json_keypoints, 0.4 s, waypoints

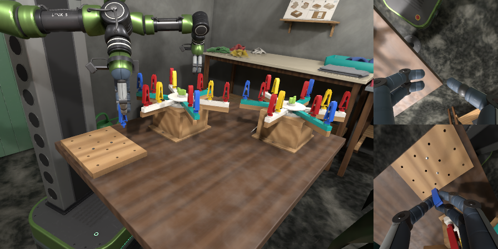R 345 -126 112, 0 1 -100, -67 74 1, 1, tips 0 -8 145, 12 14 147, -12 5 145. L 303 440 107, 0 0 -100, -47 88 0, 37, tips 0 28 130, 12 -27 131, -12 -26 131. Base. Camera 770 -590 354, -40 82 -42, 89 46 5
{"right": {"points": [345.5, -127.3, 232.2, 352.4, -134.2, 112.2, 338.3, -118.6, 112.3], "thumb": [0.0, -8.5, 144.9], "index": [11.5, 14.5, 147.0], "middle": [-11.5, 4.8, 145.1]}, "left": {"points": [303.4, 440.5, 226.8, 289.8, 465.9, 106.8, 316.6, 415.1, 106.8], "thumb": [0.0, 27.9, 129.6], "index": [11.5, -26.9, 130.9], "middle": [-11.5, -26.5, 130.9]}, "base": [0.0, 0.0, 0.000]}

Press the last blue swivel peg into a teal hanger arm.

{"right": {"points": [357.1, -96.3, 342.8, 362.7, -103.1, 222.7, 349.3, -88.3, 222.9], "thumb": [0.0, 0.3, 141.0], "index": [11.5, 2.0, 142.5], "middle": [-11.5, 0.6, 143.4]}, "left": {"points": [303.2, 440.5, 226.9, 289.5, 465.9, 107.0, 316.5, 414.9, 106.9], "thumb": [0.0, 27.7, 129.7], "index": [11.5, -27.2, 130.8], "middle": [-11.5, -26.5, 130.8]}, "base": [0.0, -0.1, 0.000]}
